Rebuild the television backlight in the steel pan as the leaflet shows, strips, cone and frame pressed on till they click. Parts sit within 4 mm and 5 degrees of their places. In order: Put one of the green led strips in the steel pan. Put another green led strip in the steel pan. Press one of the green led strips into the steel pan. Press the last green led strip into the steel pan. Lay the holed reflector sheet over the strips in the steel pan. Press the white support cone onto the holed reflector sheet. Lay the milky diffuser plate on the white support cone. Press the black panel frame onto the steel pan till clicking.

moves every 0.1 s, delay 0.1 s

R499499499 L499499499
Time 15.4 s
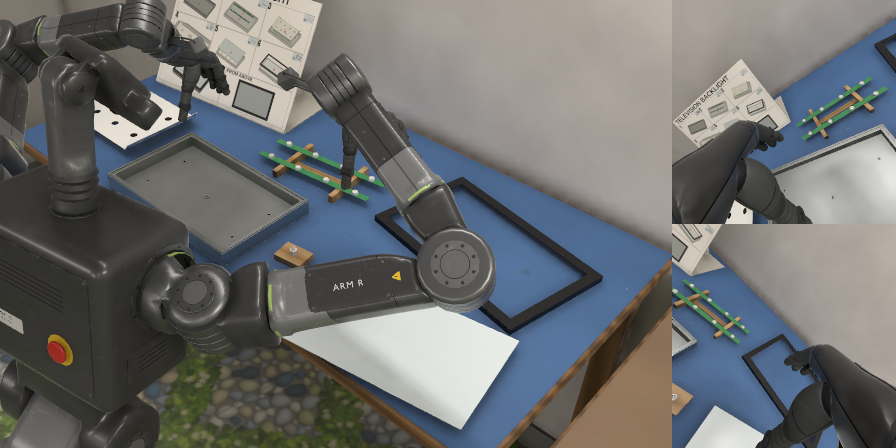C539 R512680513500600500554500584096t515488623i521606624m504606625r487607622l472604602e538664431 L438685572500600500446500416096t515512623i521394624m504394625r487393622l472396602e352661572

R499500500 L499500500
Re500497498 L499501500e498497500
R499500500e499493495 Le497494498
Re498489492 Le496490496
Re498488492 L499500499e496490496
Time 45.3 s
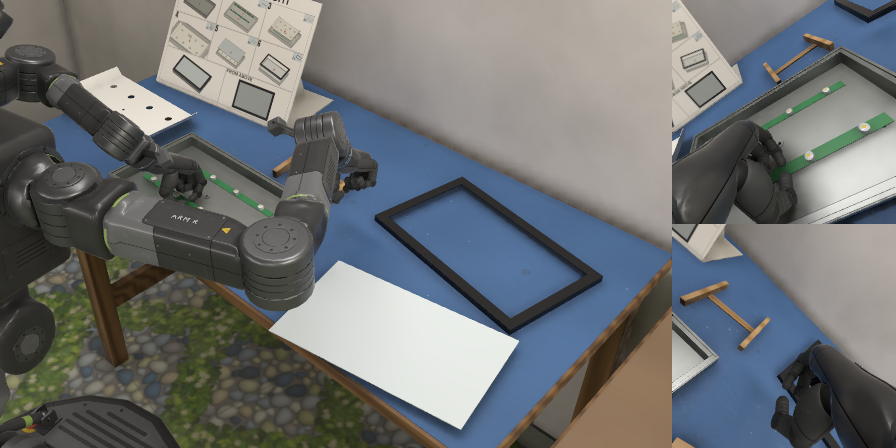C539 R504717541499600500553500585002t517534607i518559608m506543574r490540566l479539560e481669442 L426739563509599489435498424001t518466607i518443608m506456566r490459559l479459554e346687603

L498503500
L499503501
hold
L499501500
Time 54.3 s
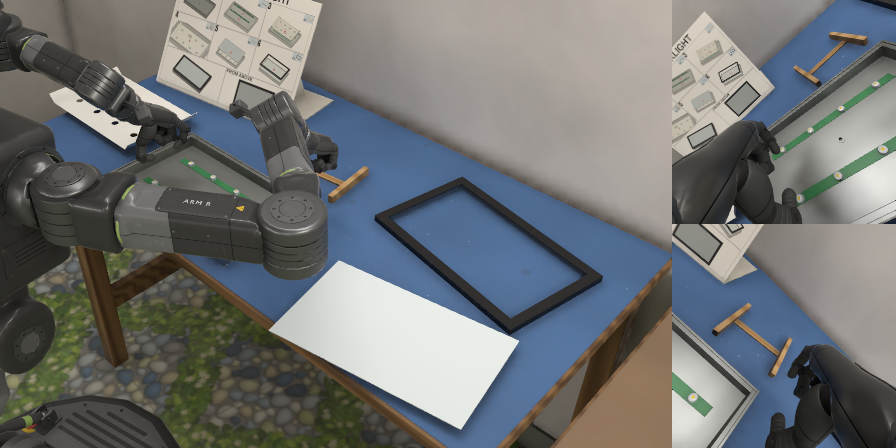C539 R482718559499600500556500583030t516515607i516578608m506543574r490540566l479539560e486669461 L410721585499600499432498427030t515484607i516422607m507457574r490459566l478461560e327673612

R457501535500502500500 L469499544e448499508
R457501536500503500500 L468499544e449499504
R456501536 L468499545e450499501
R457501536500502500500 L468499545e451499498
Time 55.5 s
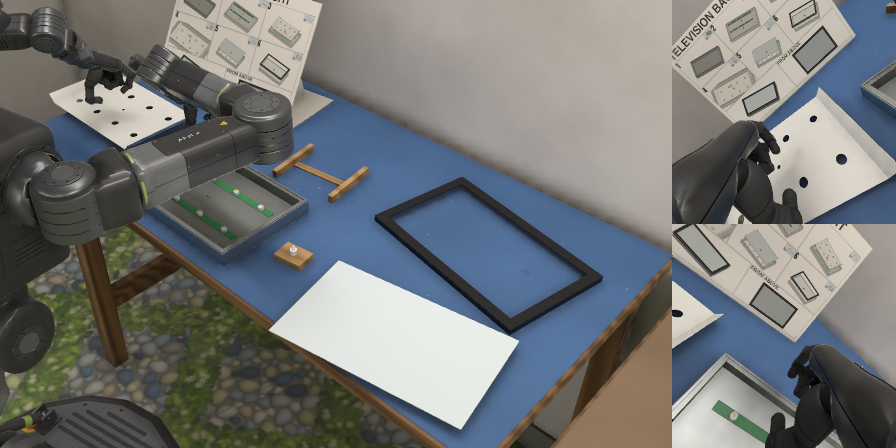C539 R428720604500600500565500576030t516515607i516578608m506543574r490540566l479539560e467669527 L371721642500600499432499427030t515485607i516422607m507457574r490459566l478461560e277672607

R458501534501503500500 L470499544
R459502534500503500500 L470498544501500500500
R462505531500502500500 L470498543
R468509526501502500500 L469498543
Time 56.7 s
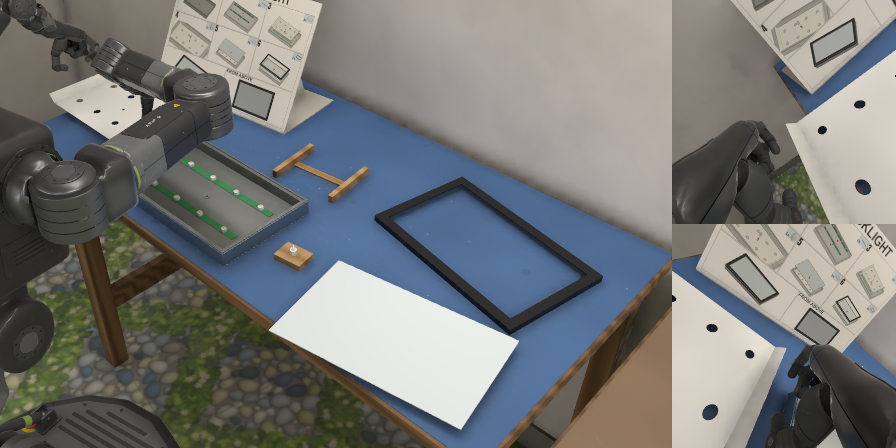C539 R406728623500600500569500573030t516515607i516578608m506543574r490540566l479539560e443673546 L341727684500600500431500427030t515485607i516422607m507457574r490459566l478461560e276675606

hold
hold
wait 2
R501499497 L501498498
L501498497
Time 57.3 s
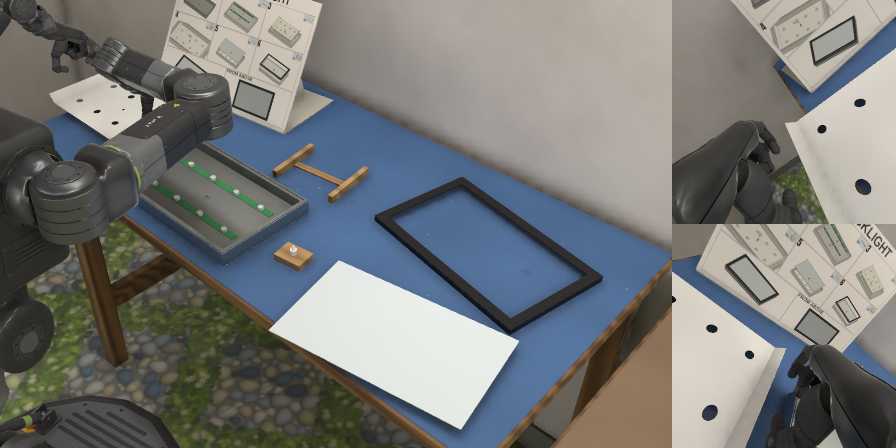C539 R406727623500600500569500573030t516515607i516578608m506543574r490540566l479539560e443673546 L341727684500600500431500427030t515485607i516422607m507457574r490459566l478461560e276675606

hold
R501499498
hold
hold
R500504499 L501503498
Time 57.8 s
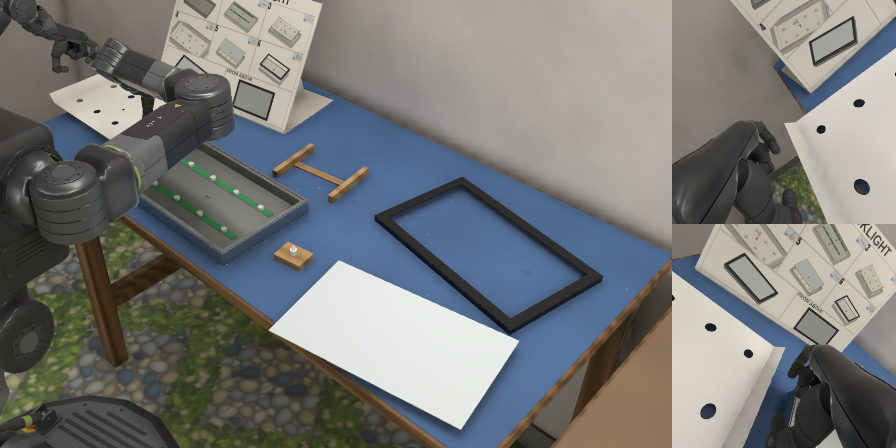C539 R406728623500600500569500573030t516515607i516578608m506543574r490540566l479539560e444673546 L341727684500600500431500427030t515485607i516422607m507457574r490459566l478461560e276675606

R500509499 L502509498
R500514499 L501514498
R501515499 L501516498
R500514498 L500514498
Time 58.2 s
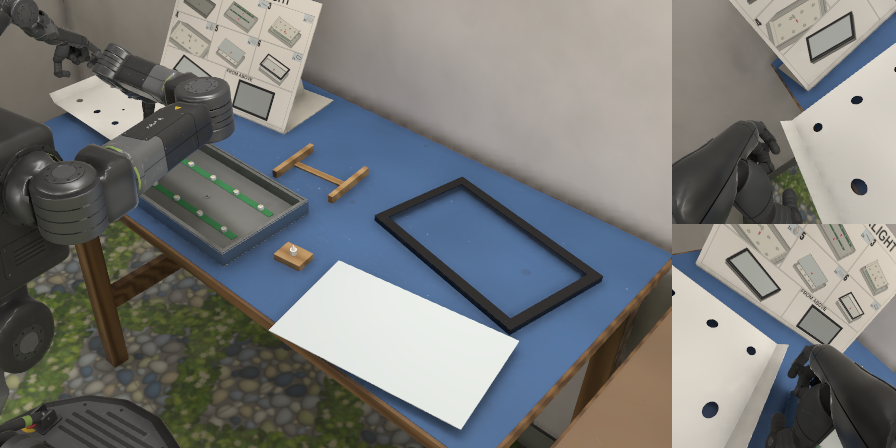C539 R406732623500600500569500573030t516515607i516578608m506543574r490540566l479539560e443676546 L342732684500600500431500427030t515485607i516422607m507457574r490459566l478461560e276677606

R500511498 L501510498
R499505500 L502505497
R498501502 L503501496
R496499503e493506502 L504498495
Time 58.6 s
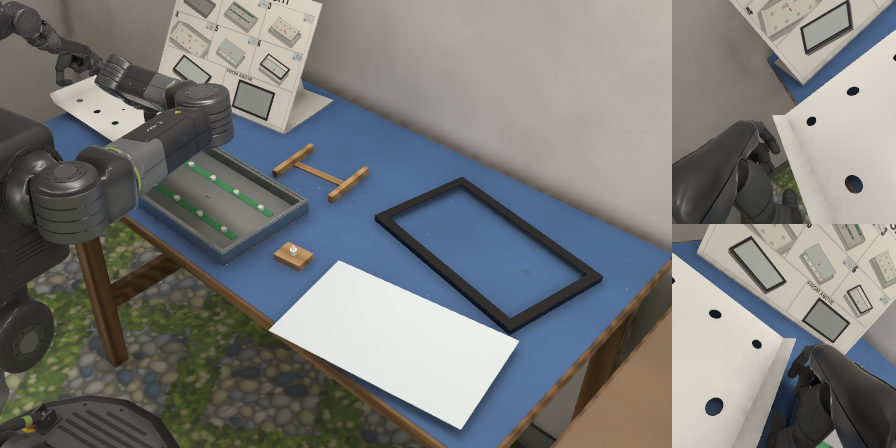C539 R406736623500600500569500573030t516515607i516578608m506543574r490540566l479539560e443677546 L342736683500600500431500427030t515485607i516422607m507457574r490459566l478461560e277678606

R496499502e493509502 L503498495
R497499501e495509501 L503498496
R498498501e496507501 L503499496t501500500
Rt501500500e496505501
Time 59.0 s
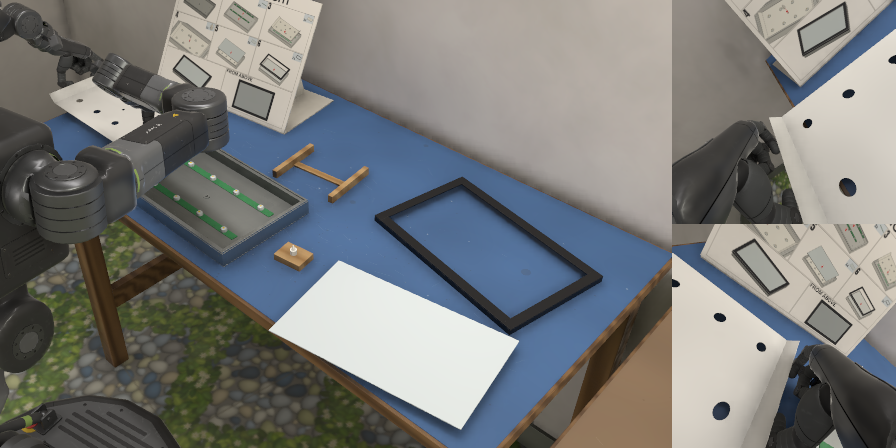C539 R405736624500600500569500573030t515515607i516578608m506543574r490540566l479539560e441681547 L343736682500600500431500427030t515485607i516422607m507457574r490459566l478461560e276678606

hold
R498498500500499500500t502500500
Lt502500500
hold
R498494499t503500500 L503494498t503500500
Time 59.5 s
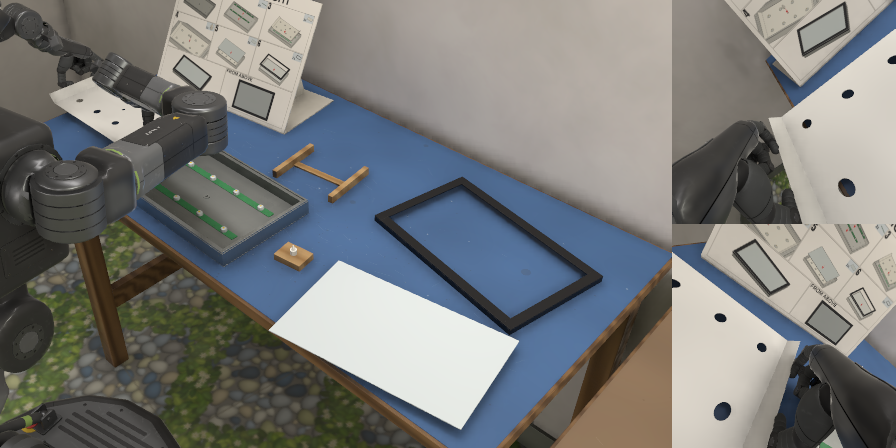C539 R405736624500600500569500573030t515515607i516579608m506543574r490540566l479539560e441681546 L343736682500600500432500427030t515484607i516422607m507457574r490459566l478461560e276678606

R498487499i500500499 L503486497i500500501
R502476496 L505475493
R508465490500498500500 L509465485500499499500
R518466479500497500500t503500500i500499500 L517466472500498499500t503501500
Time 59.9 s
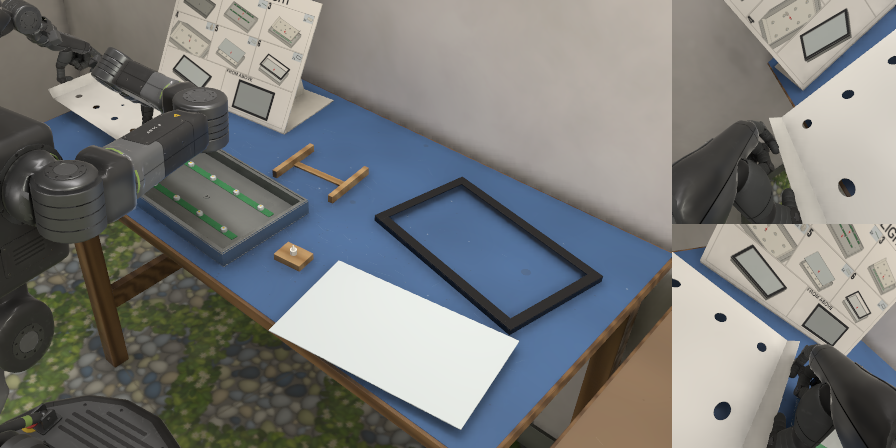C539 R405730623500600500568500573030t515516607i516579607m506543574r490540566l479539560e444677545 L344730681500600500432500427030t515484607i516421608m507457574r490459566l478461560e275675605

R528478469500496500500 L525479458500496500500
R535491462500495500500 L530491449500495501500i500500499e493493497
R538497460500495500500 L532497446500495501500e497494499
R537498460500495500500 L532498446499495500500
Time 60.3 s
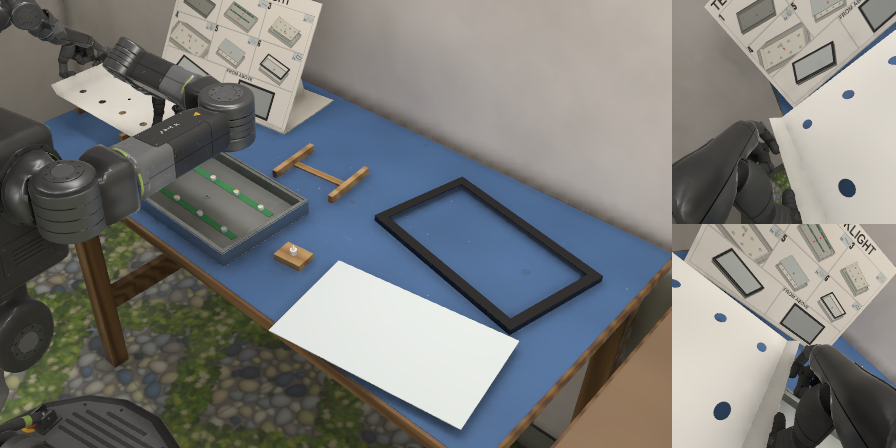C539 R418723611500600500564500577030t516516607i516578607m506543574r490540566l479539560e461674533 L353723665500600501436500423030t515485607i516422608m507457574r490459566l478461560e271672604

R537498460499495500500 L532498445499495500500
R536498460499495501500 L531498446500496500500t504500500
R536498460500494501500 L532499445500496500500
R535499461500494500500 L531499446499495500500
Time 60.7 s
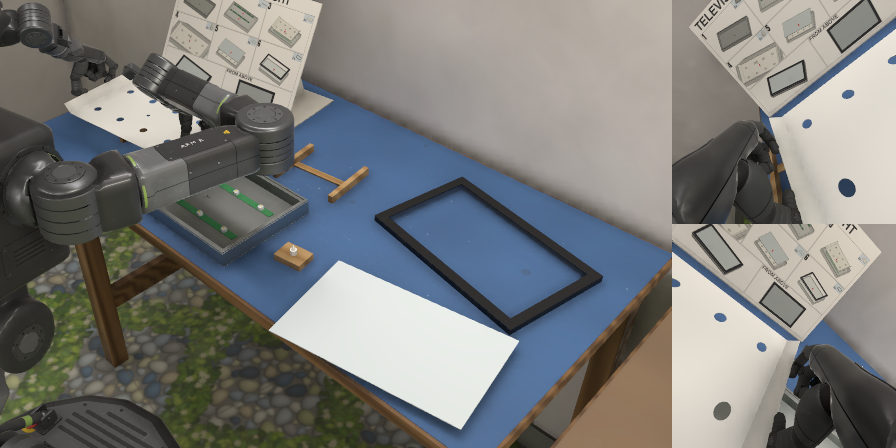C539 R434723595500600500558500581030t515516607i516578607m506543574r490540566l479539560e477673514 L365723644500600501442500419030t516484607i516421607m507457574r490459566l478461560e275673606

R533499463499495500500t503499500 L530498449499495500500e527499511
R527499470499496500500 L525498458500496500500e526498510
R518498478500497500500 L519498469e522499508
R509499487 L511499481500499500500t504501500e515500505
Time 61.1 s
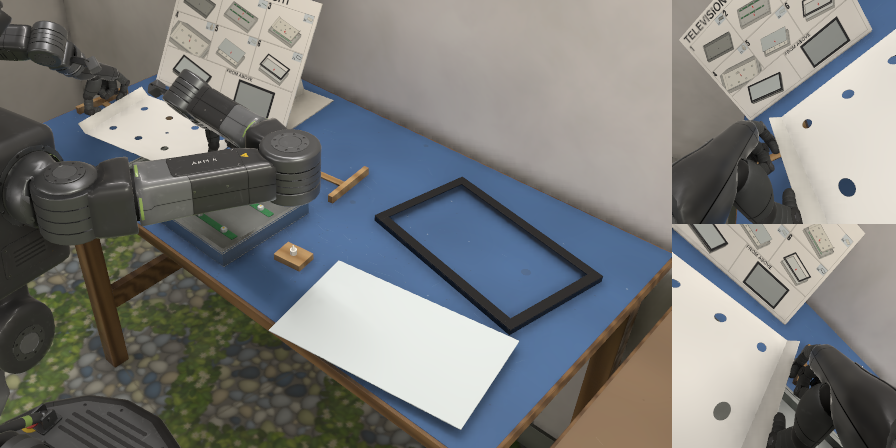C539 R448723581500600500553500585030t516515607i516578607m506543574r490540566l479539560e484673496 L376723626500600500447500415030t516484607i516421607m507457574r490459566l478461560e284672609

Rt503500499
hold
hold
hold
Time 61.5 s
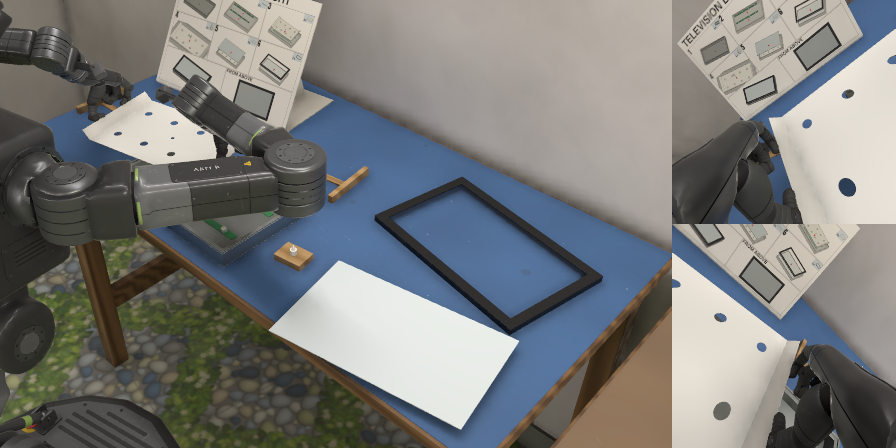C539 R449723579500600500552500585030t516516607i516578607m506543574r490540566l479539560e485673494 L377723623500600500447500415030t516485607i516421607m507457574r490459566l478461560e285672610

B499499498
B495496487
B487491470
Li500501500 B480486454
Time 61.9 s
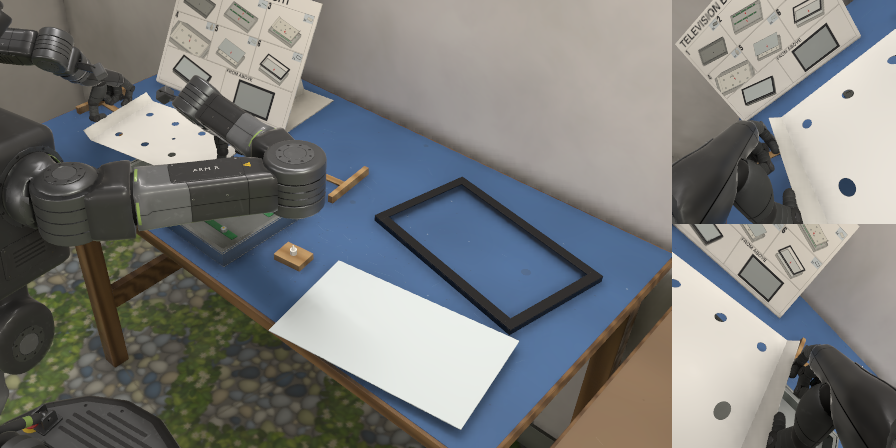C539 R452723575500600500555500584030t516516607i516578607m506543574r490540566l479539560e485673485 L381723622500600500445500416030t516485607i516421607m507457574r490459566l478461560e290672609

Rt503499500 B477484447
B478484449
Rt504498500 L502499498 B482488460
B490493478
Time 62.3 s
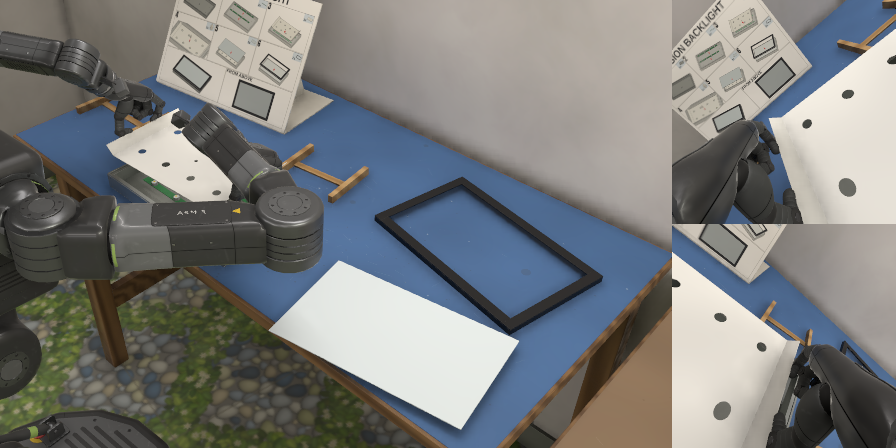C539 R464723546500600501567500574030t516516607i516578607m506543574r490540566l479539560e483673454 L401722602500600501433500426030t516485607i516422607m507457574r490459566l478461560e309672606

hold
hold
R498499503 Lt503500499
hold
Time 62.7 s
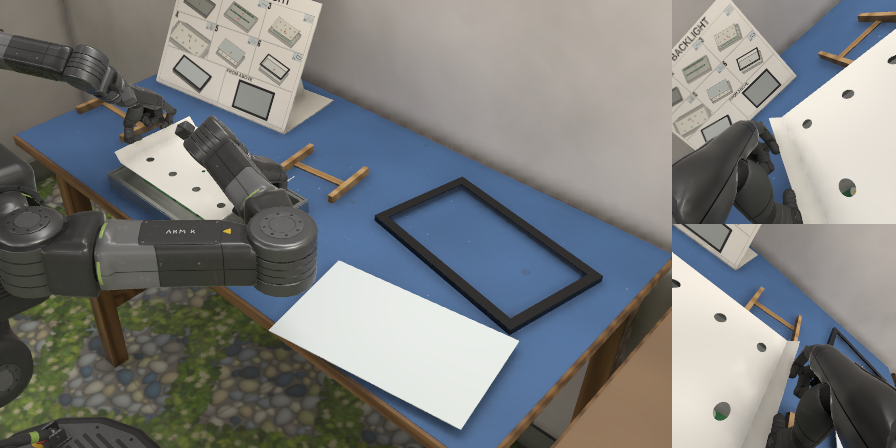C539 R465723542500600500568500573030t516515607i516578607m506543574r490540566l479539560e482673452 L403723600500600500431500427030t516485607i516422607m507457574r490459566l478461560e310672605

Rt503500499 Li500500501
hold
hold
hold
